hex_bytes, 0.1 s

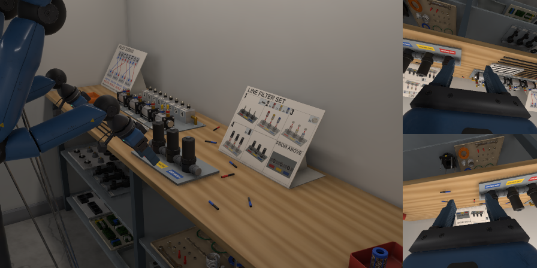R -165 545 1243, 46 82 34, -58 0 81, 68. L -422 545 1601, 47 82 33, -58 1 82, 68. Base. Camera 711, 0 35 94, 100 0 0

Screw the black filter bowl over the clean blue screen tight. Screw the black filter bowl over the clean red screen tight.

done
